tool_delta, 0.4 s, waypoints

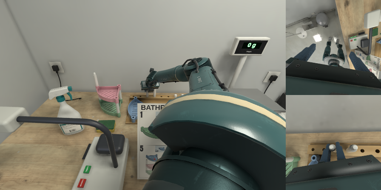R 31 487 776, -13 77 63, 98 0 20, 17. L -374 52 17, 0 100 0, 52 0 85, 110. Base. Head -58 34. Camera 568, 0 57 82, 100 0 0

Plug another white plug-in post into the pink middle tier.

R506500493500500500483 L500500500 B500500500 E501500
